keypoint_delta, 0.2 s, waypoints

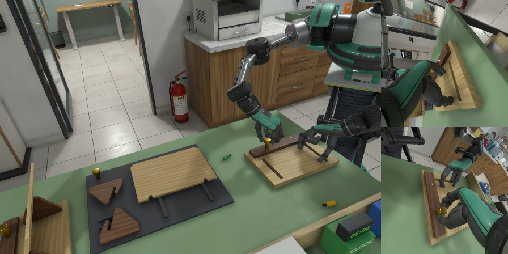R 236 591 778, 1 100 -1, 96 -1 -27, 23, tips 15 27 124, 24 65 125, 7 66 125, -10 40 66, -22 39 60. L 384 630 736, -52 81 -27, 53 6 -85, 68, tips 13 -6 124, 22 -90 125, 7 -89 125, -10 -40 65, -21 -39 59. Base. Camera 665, -4 55 83, 100 8 0

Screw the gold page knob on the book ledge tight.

R500500499502500499495500506t500503500i500499500m500498500r500499500l501500500 L500506500505501495501502502t502500501i502502501m500500500r500500499l500500500 B501500500
